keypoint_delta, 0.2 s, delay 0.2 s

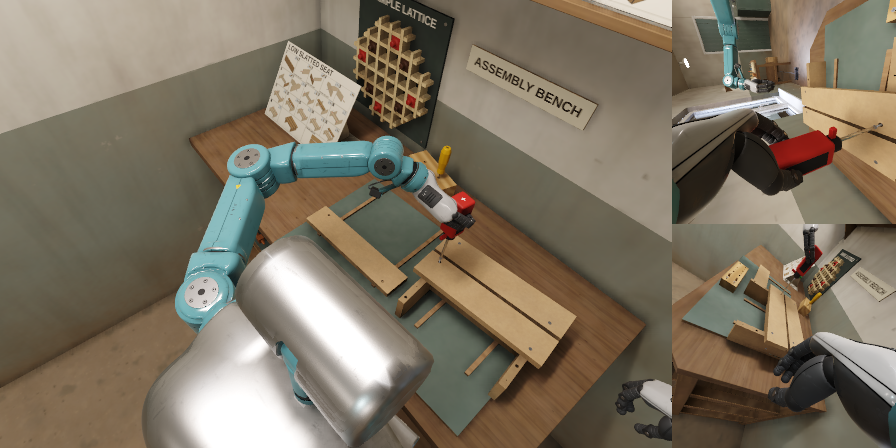R 530 757 183, 0 100 1, -28 -1 96, 17, tips 15 31 124, 24 63 125, 6 63 125. L 270 652 580, 68 63 38, -46 -4 89, 36, tips 15 -21 124, 23 -72 126, 6 -71 125. Base. Camera 959, 0 77 64, 100 0 0

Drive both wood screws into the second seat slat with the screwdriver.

R500500500501500496499500505t500500500i500500500m500500500 L501510501505503486491502513t505464487i498521494m499518493 B500500500
